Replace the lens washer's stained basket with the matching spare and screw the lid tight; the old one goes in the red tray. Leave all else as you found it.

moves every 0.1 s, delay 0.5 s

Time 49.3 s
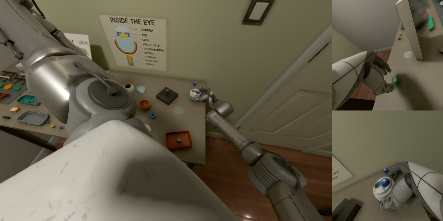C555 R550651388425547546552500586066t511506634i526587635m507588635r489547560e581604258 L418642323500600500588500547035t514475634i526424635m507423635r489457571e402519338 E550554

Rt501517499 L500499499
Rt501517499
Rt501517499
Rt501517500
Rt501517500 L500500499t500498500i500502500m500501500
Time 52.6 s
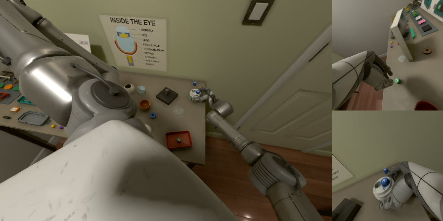C555 R550651388425547546552500585066t511506634i526587635m507588636r489547560e581604259 L422630328500600500598500520004t517462634i526439635m507443635r489457571e399513332 E550554

Rt500518499 L537499531501519499500t501491497r500500497
Rt500518499 L538499529501519499500t500497499i500503499m500501499r500500497
Rt500518499 L539499526501519500500t500497499r500500497
Rt500517500 L541499524501519500500t500497499r500499497
Rt500517500 L542499522501519500500i499502499m500501500e526508519
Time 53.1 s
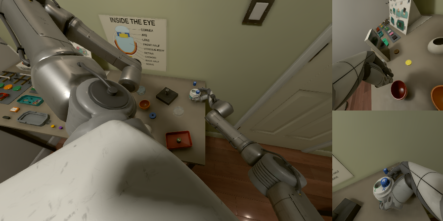C555 R550651388425547546552500586066t511506634i526587635m507588635r489547560e581604258 L442630346500600499599500483000t517456635i526444636m507445635r489457571e409521346 E550554

Rt500518500 L543500519500518499500
Rt500518500 L545499517500519499500
Rt500518499 L545499514501519499500
Rt500518499 L546500513501519499500
Rt500518499 L547500513500519499500
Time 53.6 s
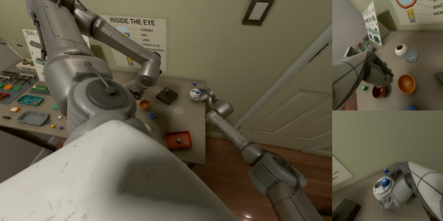C555 R550651388425547546552500586066t511506634i526587635m507588635r489547560e581604258 L463629362499600500586500449000t518456634i526445635m507446634r489456566e420528357 E550554

Rt500517500 L547499513501518500500
Rt500518500 L547499512501518499500e529503510
Rt500518500 L547500512500519499500
Rt500518499 L547499512500519499500
Rt500518499 L547499513501519499500
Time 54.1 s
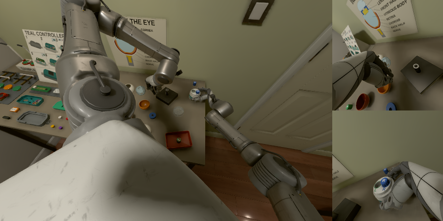C555 R550651388424547545552500586066t511506634i526587635m507588635r489547560e581604258 L485630371500600500566500425000t518456634i526445635m507446635r489455565e435532366 E550554

Rt500518499 L547499513501519499500
Rt500518499 L547500512500519499500
Rt500518499 L546500512500519499500
Rt500517500 L542501512500518499500
Rt500518500 L533504509500515499500
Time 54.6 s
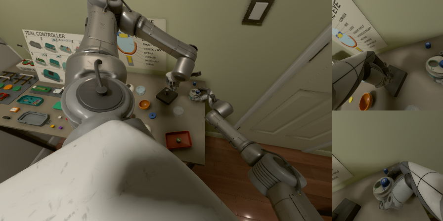C555 R550651388424547545552500586066t511506634i526587635m507588635r489547560e581604258 L514630380499600499532500405000t518456634i526445635m507446635r489455565e450535371 E550554

Rt500518500 L521508505501511499500
Rt500518499 L509511502501506499500
Rt500518499 L501512500
Rt500518499 L499508499
Rt500518499 L499504498
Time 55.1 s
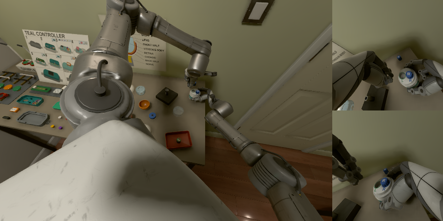C555 R549651388424547546552500586066t511506634i526587635m507588635r489547560e581605258 L539630387499600499497499400000t518456634i526445635m507446635r489455565e463538373 E550554

Rt500518499
Rt500518500
Rt500517500
Rt500518500
Rt500518499
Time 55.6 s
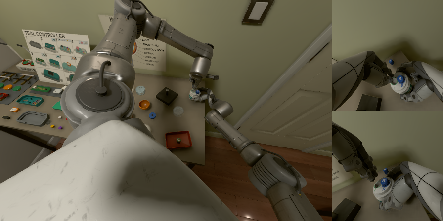C555 R550651388424547546552500586066t511506634i526587635m507588635r489547560e581605258 L545636389499600500486500401000t518456634i526445635m507446635r489455565e467541374 E550554

Rt500518499
Rt500518499 L500498499
Rt500517499 L500490499500499500500e501495500
Rt500517499e497499502 L496484498500496500500t500497499e499490499
Rt500518499 L482486493500490500500t499503499i500496500m500495500r500500502
Rt500518500 L467492488500485500500t498513500i501486501m500484501r500501505
Rt500518500 L458495487500482500500t497518500i500482500m500481500r500501506
Rt500518500 L454499486500481501500t498515500i500484500m500484500
Rt500518499 L453499485500481501500
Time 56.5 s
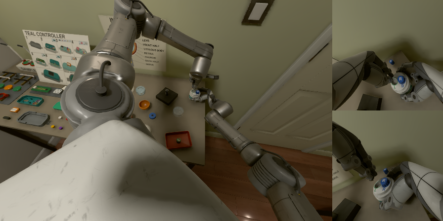C555 R550652388425547546552500585066t511505634i525587635m507588635r489547560e580605258 L545634389500600500488500401000t518456634i526445635m507446635r489455565e467541374 E550554

Rt500518499 L453499485500481501500
Rt500518499 L454499485500481501500
Rt500518499 L454499485499481501500
Rt500518499 L453499485499481501500
Rt500518500 L453499485500481501500
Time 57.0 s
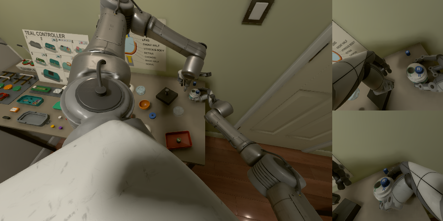C555 R550651388425547546552500585066t511506634i526587635m507588635r489547560e581605258 L526631383500600500518500402031t515473634i526426636m507425635r489457571e458537373 E550554

Rt500518500 L453500485500481501500
Rt500518500 L453499484500481501500
Rt500518499 L453499484500481500500
Rt500518499i500492499 L453499484499481500500
Rt500518499 L455499483499481501500
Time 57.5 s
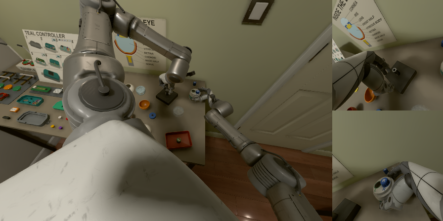C555 R550651388424547546552500585066t511506634i526587635m507588635r489547560e581605258 L500630376500600500551500414035t514475634i526424636m507424635r489457571e444535369 E550554

Rt500518499 L456499481500481501500
Rt500517499 L457499478500481501500
Rt500517499m499492499 L459499475500481501500
Rt500518500 L461499473499481500500
Rt500518500 L463500472499481500500
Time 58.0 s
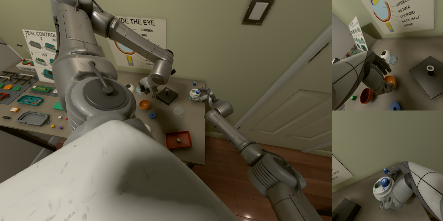C555 R550651388424547546552500585066t511506634i526587635m507588635r489547560e581605258 L475630368501600500578499437035t514475634i526424636m507424635r489457571e428531363 E550554

Rt501518500 L463500469499481501500
Rt501517500 L464499467500481501500
Rt501517500 L465499467500482500500e482489479
Rt501517500 L465500467499482500500
Rt501518500 L464500467499481500500
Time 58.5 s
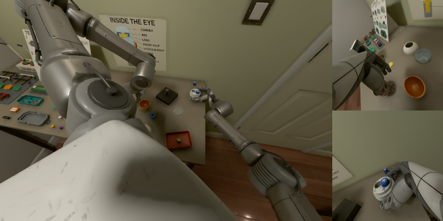C555 R550651388424547546552501585066t511506634i526587635m507588635r489547560e581605258 L453630355501600500595499469035t514475634i526424636m507424635r489457571e415526353 E550554

Rt501517499i498492499 L464500468500481501500
Rt501517499 L467502469500482501500
Rt501517499 L471506472499482500500
Rt501517500 L478515479499482500500
Rt501517500 L485522486500483500500
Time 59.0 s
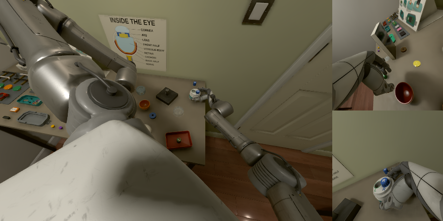C555 R550651388424547546552501585066t511506634i526587635m507588635r489547560e581605258 L433631338501600500600499504035t514475634i526424636m507424635r489457571e405519342 E550554

Rt500517500m500491499 L492521493500487500500
Rt500517500 L497516496499492500500
Rt500518500m500492499 L500510498
Rt500518500 L500504499
Rt500518500
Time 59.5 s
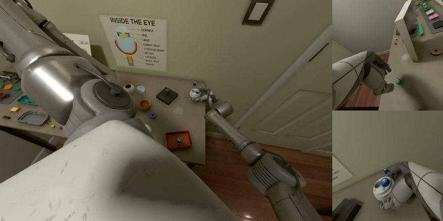C555 R550651388425547546552500585066t511506634i525587635m507588635r489547560e581605259 L418636324500600501592500538035t514475634i526424636m507424635r489457571e400513334 E550554

Rt500518499
Rt500517499
Rt500517499
Rt500517500
Rt500517500
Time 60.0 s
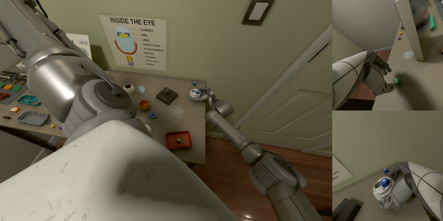C555 R550651388424547546552500586066t511506634i525587635m507588635r489547560e581605258 L416642323500600500588500548035t514475634i526424636m507424635r489457571e403518340 E550554

Rt500517500 L500501499t500498500i500502500m500502500
Rt500517500 L500507501t500496500r500500499
Rt500517499 L500513502t500492499i499505499m500504499r500500497
Rt500517499 L500514502t500500501i500501500m500501500r501500500
Rt500517499 L500513501t500501500i500502500m500501500r500500501
Rt500517500 L500511499t500499501i500504501m500504501
Rt500517500 L500509499t501496500i500505500
Rt500517500 Lt501496500i500506500m500505500
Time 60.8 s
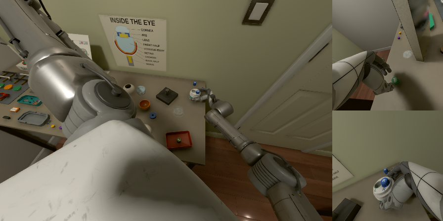C555 R550651388424547546552500585066t511506634i525587635m507588635r489547560e581605258 L417645324500600500588500548030t515472634i526426636m507425635r489456571e404519341 E550554

Rt500517500 Lt501495500i500506500m500506500
Rt500518500 L500499498i500506500m500506500
Rt500517499 Lt500501500i500501499m500506500
Rt500517499 Lt500497499i499504499m500501499
Rt500517499 Lt501491497i499505498m500502498r500500499
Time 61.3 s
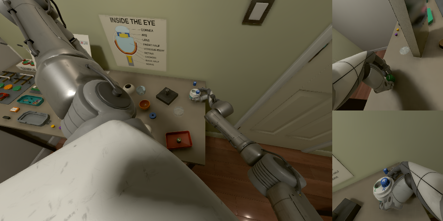C555 R550651388425547546552500585066t511506634i525587635m507588635r489547560e581605258 L417651325500600500588500547021t515468634i526432636m507430636r489456571e408525348 E550554

Rt500517500i500492500 Lt501488497r500500497
Rt500517500 Lt501489498m500503499
Rt500517499 Lt501491498i499506499r500500497
Rt500517499i499492499 Lt501491498r500500497
Rt500517499 Lt501491497m499504498r500500497
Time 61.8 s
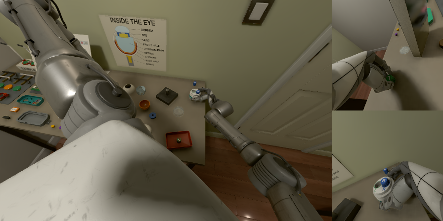C555 R550651388424547546552500585066t511506634i525587635m507588635r489547560e581605258 L417651324500600500588500548016t515468635i526436636m507436636r489456571e408525348 E550554

Rt500517499 Lt501491497r500499497
Rt500517499 L500500499t501490497i498507497r500499497
Rt500517499 L500500500t501490498r500499497
Rt500517500 Lt501490498r500499497
Rt500517500 Lt501489497
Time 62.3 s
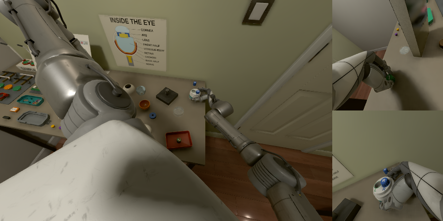C555 R550651388425547546552500585066t511506634i526587635m507588635r489547560e581605258 L417651324500600500588500548015t516466634i526435636m507435636r489456566e408525348 E550554

Rt500517500 Lt501489497i499507498r500499499
Rt500517499 Lt501489497r500499499
Rt500517499 L500497498t501490497
Rt500517499 L500492498t500490497
Rt500517500 L500488499t500490497
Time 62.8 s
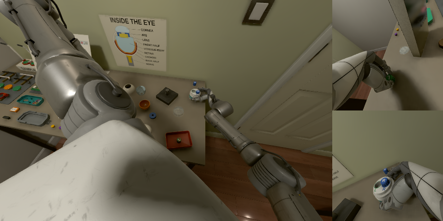C555 R550651388425547546552500585066t511506634i526587635m507588635r489547560e581605258 L417651325500600500588500548014t516466634i526435636m506436635r489455561e408526348 E550554

Rt500518500 L500488499t500490498
Rt500517500 L500491499t500491498
Rt500517499 Lt500491497
Rt500517499 Lt500490497m501502499
Rt500517499 Lt500491497
Rt500517500 Lt500491498
